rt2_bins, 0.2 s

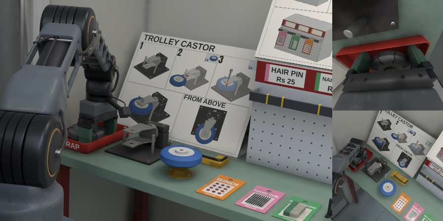R 584 272 845, 1 2 -100, -100 -1 -1, 91. Camera -504 -614 1342, 81 51 -28, 54 -84 6

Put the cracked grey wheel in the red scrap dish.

0 128 128 124 128 128 128 62
